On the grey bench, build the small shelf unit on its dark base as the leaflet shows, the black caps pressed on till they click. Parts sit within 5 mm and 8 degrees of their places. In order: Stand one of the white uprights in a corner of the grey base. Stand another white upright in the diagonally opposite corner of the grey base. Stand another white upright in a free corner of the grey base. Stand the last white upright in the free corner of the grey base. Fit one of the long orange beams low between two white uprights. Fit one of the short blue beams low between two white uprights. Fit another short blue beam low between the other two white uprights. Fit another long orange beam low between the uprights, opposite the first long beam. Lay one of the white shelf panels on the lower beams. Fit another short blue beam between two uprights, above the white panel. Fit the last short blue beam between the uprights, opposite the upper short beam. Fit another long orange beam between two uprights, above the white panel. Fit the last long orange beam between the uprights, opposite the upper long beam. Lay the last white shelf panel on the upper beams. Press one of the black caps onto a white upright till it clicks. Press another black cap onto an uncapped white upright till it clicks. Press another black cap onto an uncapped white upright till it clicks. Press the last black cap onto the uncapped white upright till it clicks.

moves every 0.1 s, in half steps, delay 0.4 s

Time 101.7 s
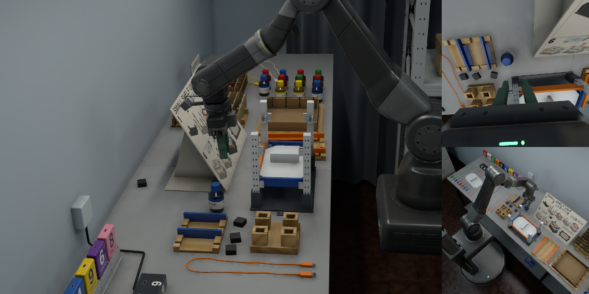C525 R495696652510599499516500599028e552576620

R482574467
R494556488500500500500
R501530498
R503510500
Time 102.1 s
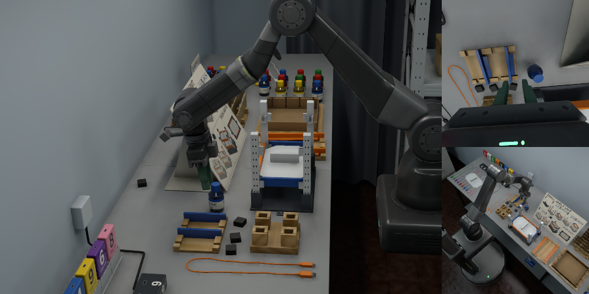C525 R484708636513599499516499599028e539586611

hold
hold
R500514500
R499532502498498499500
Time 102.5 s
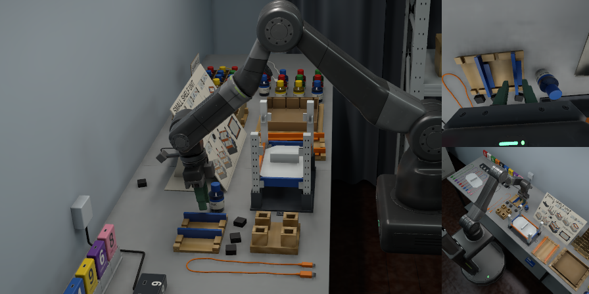C525 R481721631514599498516499599028e532594610

R499538502
R499534502499498502472
R502520501
R503508500500500500500
